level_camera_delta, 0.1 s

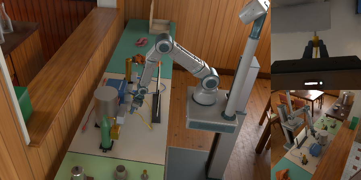R 6 1211 1374, -30 95 5, 16 0 99, 17. Base. Camera 2045, 2 60 80, 100 -3 0

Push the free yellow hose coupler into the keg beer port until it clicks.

R487500501500500501484 B500500500
